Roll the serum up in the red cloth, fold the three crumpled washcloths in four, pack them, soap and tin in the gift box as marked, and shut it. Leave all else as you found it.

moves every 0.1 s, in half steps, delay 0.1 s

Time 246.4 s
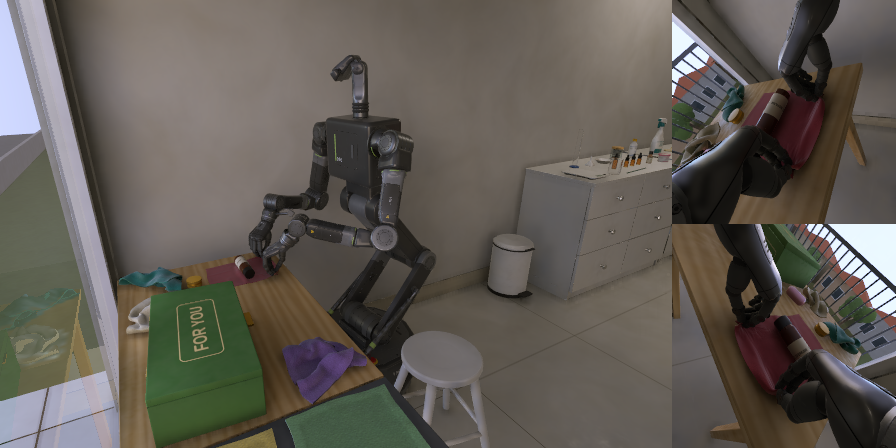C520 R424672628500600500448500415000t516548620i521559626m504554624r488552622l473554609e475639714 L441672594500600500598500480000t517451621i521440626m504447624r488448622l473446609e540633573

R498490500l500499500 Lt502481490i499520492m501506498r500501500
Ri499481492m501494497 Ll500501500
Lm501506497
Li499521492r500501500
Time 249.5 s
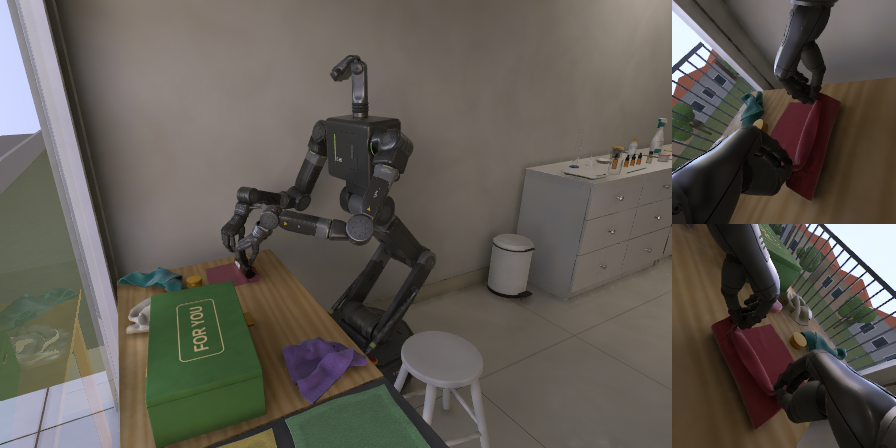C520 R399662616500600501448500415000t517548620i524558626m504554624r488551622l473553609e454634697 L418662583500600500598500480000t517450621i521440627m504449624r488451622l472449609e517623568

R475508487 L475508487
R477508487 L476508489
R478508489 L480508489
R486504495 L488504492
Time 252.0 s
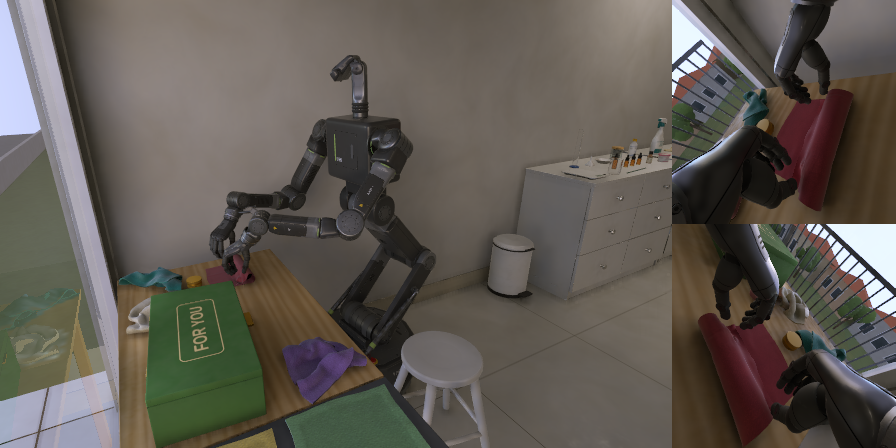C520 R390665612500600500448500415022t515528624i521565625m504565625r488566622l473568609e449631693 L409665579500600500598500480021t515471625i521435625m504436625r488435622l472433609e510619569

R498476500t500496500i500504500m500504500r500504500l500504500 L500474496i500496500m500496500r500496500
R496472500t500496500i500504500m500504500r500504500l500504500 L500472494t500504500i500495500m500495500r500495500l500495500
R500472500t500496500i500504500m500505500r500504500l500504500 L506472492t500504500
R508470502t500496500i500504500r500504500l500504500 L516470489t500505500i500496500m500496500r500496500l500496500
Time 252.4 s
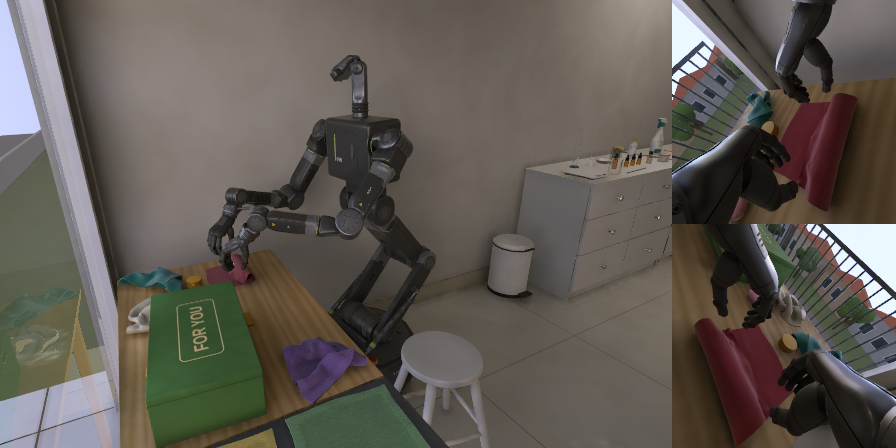C520 R389660612500600500448500415031t515524624i521570625m504570625r488571622l473572609e448630692 L409660578500600500598500480030t515476624i521430625m504430625r488429622l472428609e510618568

R514466503t500496500i500504500m500504500r500504500l500504500 L524466487t500504500i500497500m500496500r500497500l500497500
R516464503t500496500m500503500l500504500 L526466489t500504500i500496500m500496500r500496500l500496500
R516466503t500495500i500504500m500504500r500504500l500504500 L526466489t500504500i500496500m500496500r500496500l500496500
R514466503l500503500 L526466487t500504500i500496500m500496500r500496500l500496500
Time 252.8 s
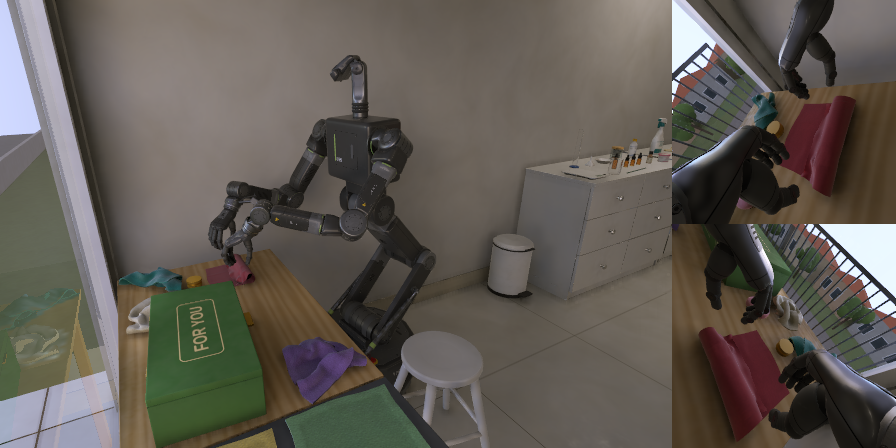C520 R392653613500600500448500415040t515519624i521574625m504575625r488575622l473577609e447630693 L414653575500600500598500480040t515480624i521426625m504426625r488425622l472423610e514618564

R510472504 L520474489
Ri500501500m500501500r500501500 L510486496
hold
R502498500
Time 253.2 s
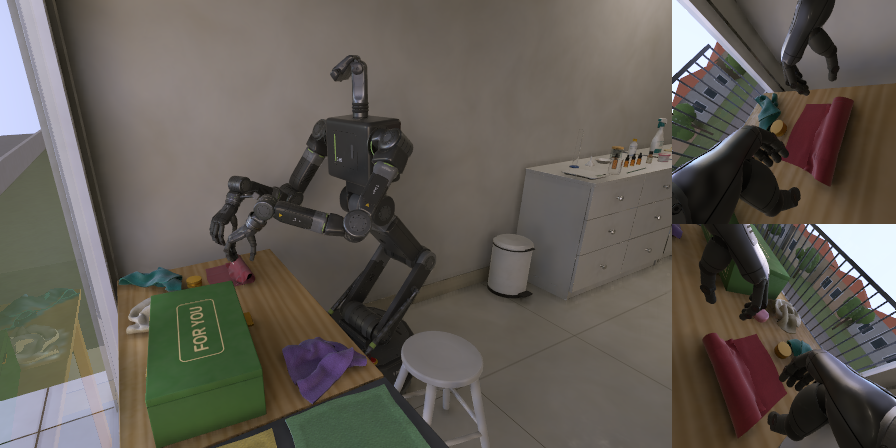C520 R393650613500600500448500415045t514517624i521576625m504577625r488577622l473579609e447630693 L416649574500600500598500480045t515483624i521423625m504423625r488423622l472421610e516618562

hold
hold
hold
L504498502
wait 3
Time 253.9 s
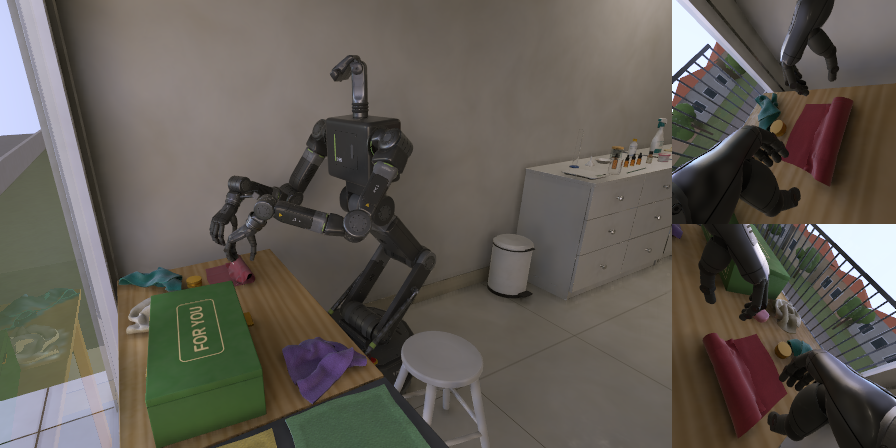C520 R393650613500600500448500415045t514517624i521576625m504577625r488577622l473579609e447630693 L417650574500600500598500480045t515483624i521423625m504423625r488423622l472421610e516618562

Rt505502500i500504500m500501500
Rt530517498i501520499m500513503r499505501l500501500
Rt550539486i503542491m500539500r498524500l497508499
Rt549558469i505557476m500561488r497544493l493522494
Rt521566456i505546474m501560476r496556480l490533484
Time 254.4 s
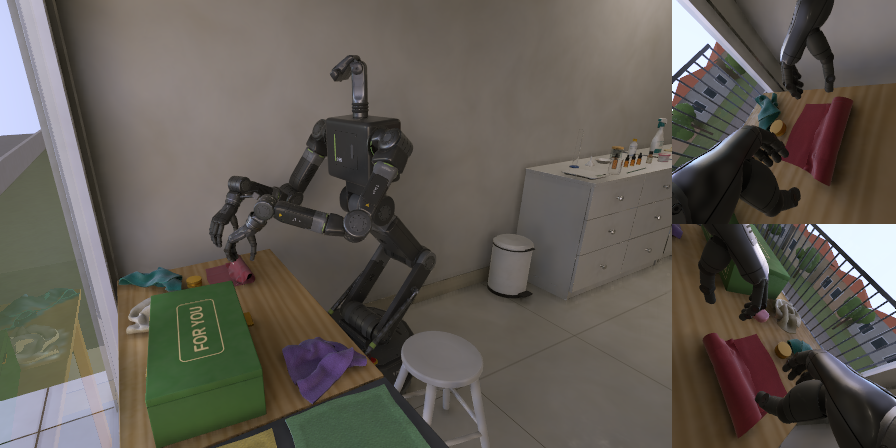C520 R393650613500600500448500415051t563549614i524616618m504613626r486600622l470588608e447630693 L417650574500600500598500480045t515483624i521423625m504423625r488423622l472421610e516618562

Rt493554461i503522484m501538477r497543477l491533480
Rt486532476i501509492r498520487l495520485
Ri500504496m500506494r499509491l498508493
Rt494504498l499504495
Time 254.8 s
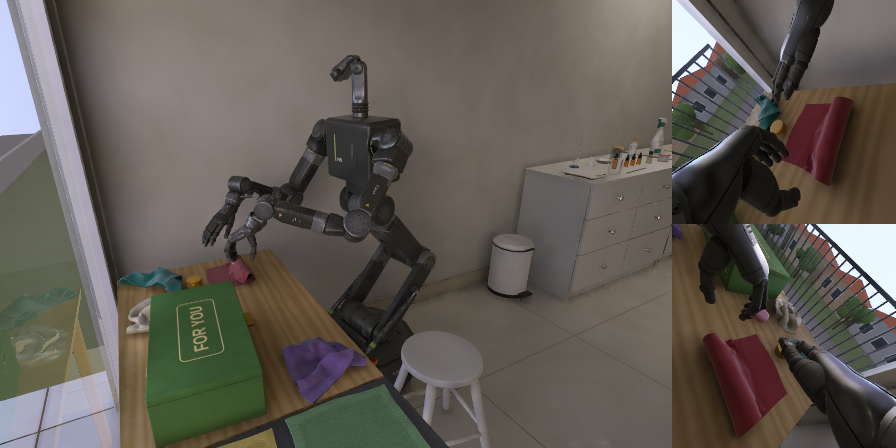C520 R393650613500600500448500415030t559602574i527643598m505652603r483641602l462619589e447630693 L417650574500600500598500480045t515483624i521423625m504423625r488423622l472421610e516618562

R512506500496506504500r500504496l499504496 L510496492500502500500m500501500
R528520497490516510500i500499500 L521496475500506500500
R540528496487522515500i500499500 L531496463500508500500t500499500i500501500r500501500l501501500
R544530494485524517500i500499500r500500499l499501499e565530527 L534494461500510500500
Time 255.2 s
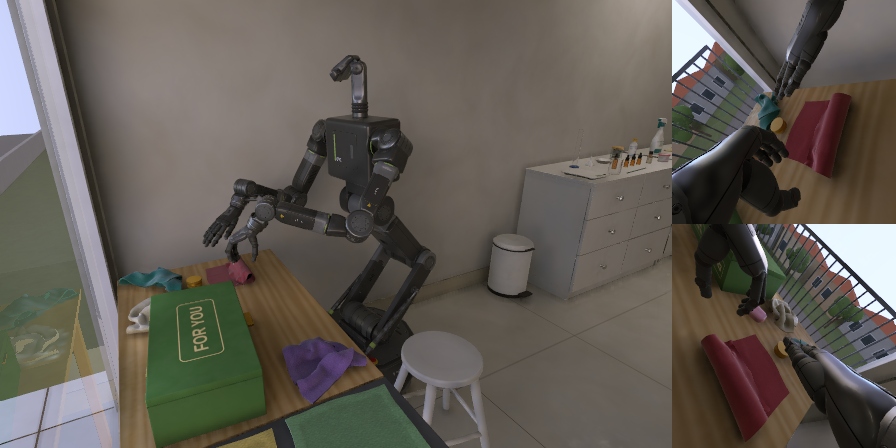C520 R398653612493600495440492420027t556604575i526639602m504653602r482645598l460623585e455634695 L420649569500600500597500477045t515483624i521423625m504424625r488423622l472421610e519617559

R542530494485524517500i501504494r500499500l499501498e557522534 L534494461500510500500m500501500
R542532496485524517500r500500499e555520532 L532496461500510500500
R544532496485524517500e559518526 L532498461500510500500i500501500r500501500
R544532494487522517500l500501499e561516518 L532496461500508500500
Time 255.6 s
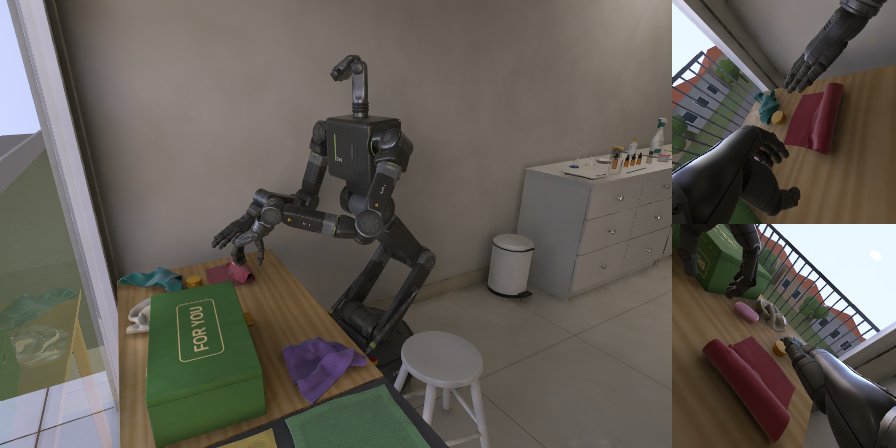C520 R406660611480597486429476434028t556604575i527640601m504653602r483645597l460622586e468639702 L427649561500600500595500470043t515482624i521424625m504425625r488424622l473422610e525616554

R544532492487522517500i500503496e564514509 L534494461500508500500t500499500m500501500l500501500
R542534494485524517500l500501499e566512505 L534496461500510500500
R542534494485524517500i500499500l500501498e568508499 L532496461500510500500t500497500i500501500r500501500
R542532496487524517500i500503496e564506493 L530498461500508500500t500499500
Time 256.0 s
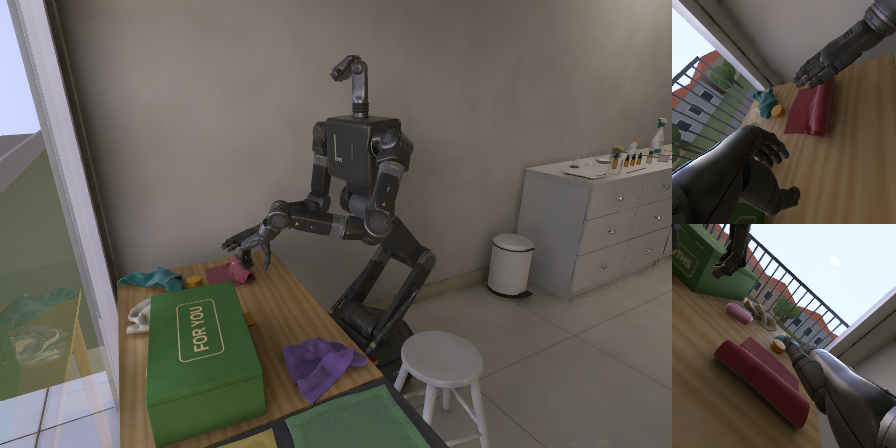C520 R415668609465592480423460451028t556604575i526640601m504653602r482645597l460623585e482641703 L434648552500600500593500463041t515481624i521425625m504425625r488424622l473422610e531614549

R532530497488518512500r500500501e544504494 L525498471500506500500
R516526497494510506500l500501499e512500502 L513498485
R502524500e490498504
R496524502e484498507
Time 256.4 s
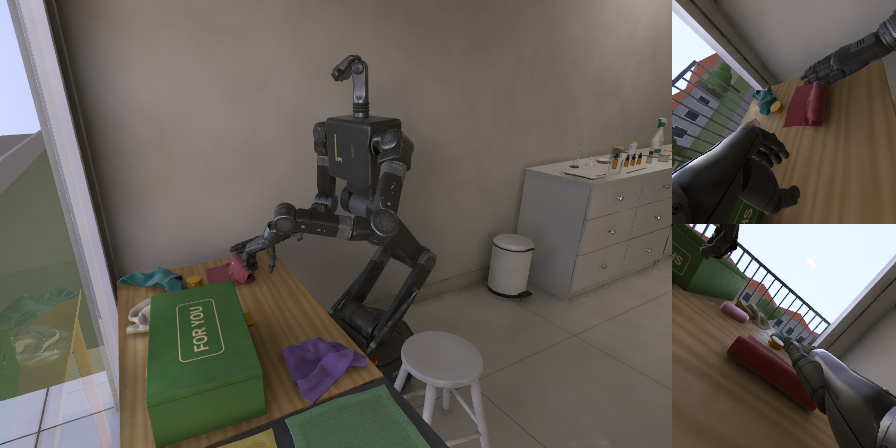C520 R419673608458588479421453460028t556604575i526641601m504653602r483645598l460623586e487641703 L438648548500600500592501461040t515481624i521426625m504425625r488425622l473423610e534613548

R498524502i500499500l500502498e484500507
R500522502i501503496e484500507
R500520502r500500499e484498507
R498512502e484498505
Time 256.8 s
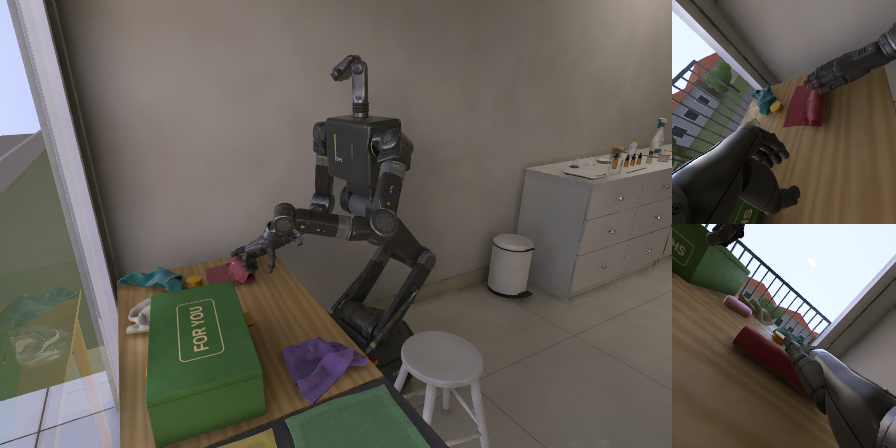C520 R419679609458588479421453460028t556604575i526640601m504653602r483645598l460624585e483641704 L438648548500600500592500461040t515481624i521426625m504425625r488425622l473423610e534614548

R498508500e482498505
R500508500i500503496l499501499e482498505
R500506502i500499500e488498504
Ri500503496
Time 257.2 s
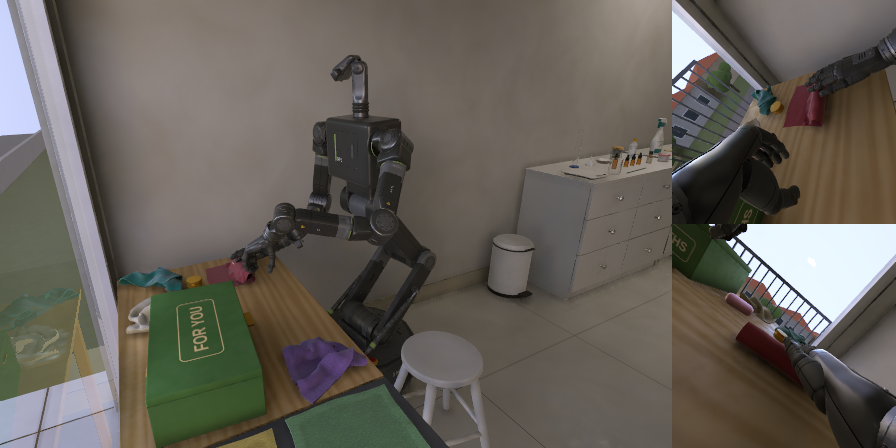C520 R419681609458588479421453460028t556604575i527640601m504653602r482645597l460624584e480641705 L438648548500600500592500461040t515481624i521426625m504425625r488425622l473423610e534613548

hold
hold
hold
Ri500499500
R498498502i500503496 L498498502
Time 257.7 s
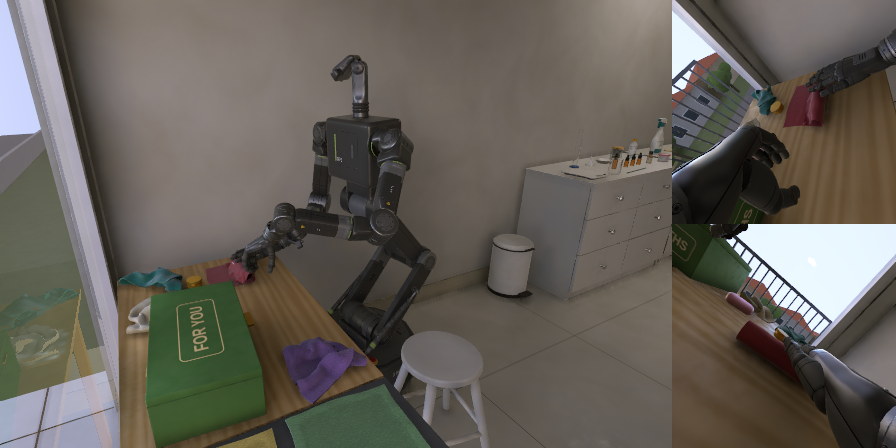C520 R419681609458588479421453460028t556604575i526640601m504653602r482645597l460624584e480641705 L438648548500600500592500461040t515481624i521426625m504425625r488425622l473423610e534614548

hold
hold
hold
R508498506e496500508
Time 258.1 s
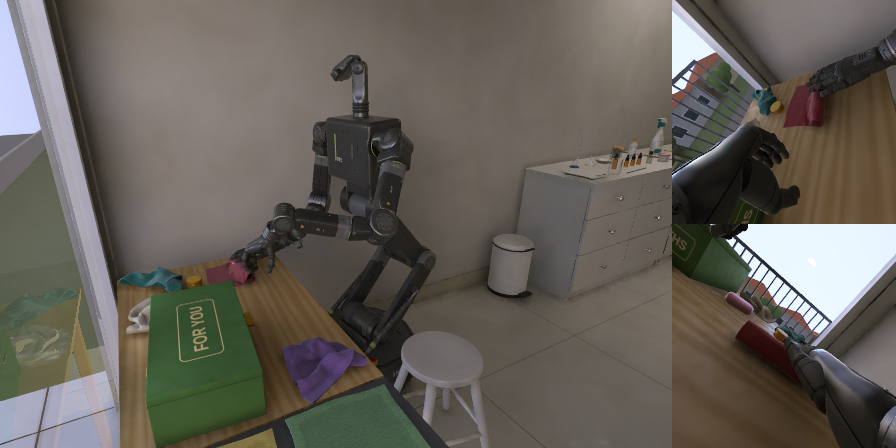C520 R419681609458589479421453460028t556604575i526641600m504653602r482645597l460624584e480641705 L437648548500600500592500461040t515481624i521426625m504425625r488425622l473423610e533613548

R516500509i500499500e495498516
R522500511i501503496e497498518
R522498511e499498516
R522498511e503498516
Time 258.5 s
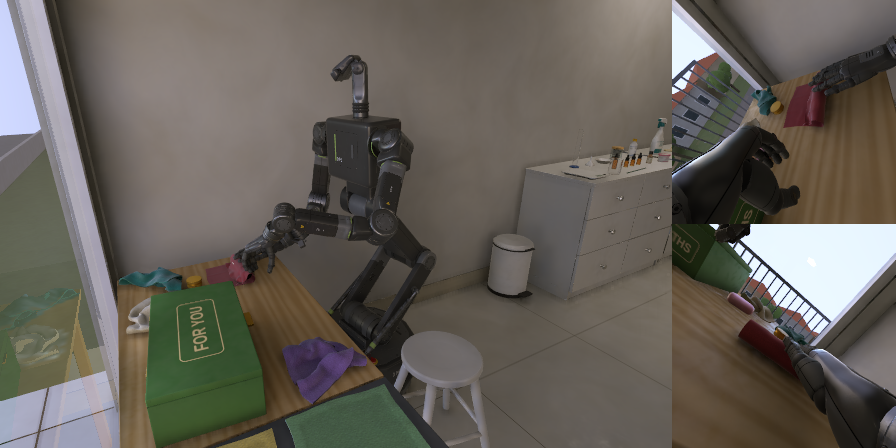C520 R423681611458588479421453460028t556604575i526640601m504653602r482645597l460624584e479641708 L437648548500600500592500461040t515481624i521426625m504425625r488425622l473423610e533614548

R520500511i500503496
R520500511i500499500
R518498511i500503496
R512498508
